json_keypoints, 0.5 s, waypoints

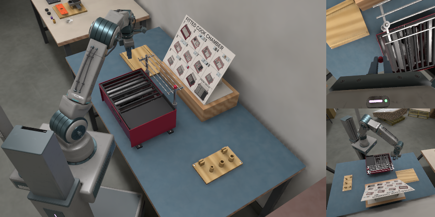R 626 -77 258, 0 0 -100, -88 -47 0, 14. Base. Camera -607 -519 1252, 66 14 -74, 20 -98 0
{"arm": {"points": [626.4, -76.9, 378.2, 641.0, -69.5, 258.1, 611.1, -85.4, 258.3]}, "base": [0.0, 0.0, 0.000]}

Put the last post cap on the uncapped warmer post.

{"arm": {"points": [647.8, -161.6, 411.2, 654.6, -155.2, 291.1, 639.5, -168.4, 291.3]}}
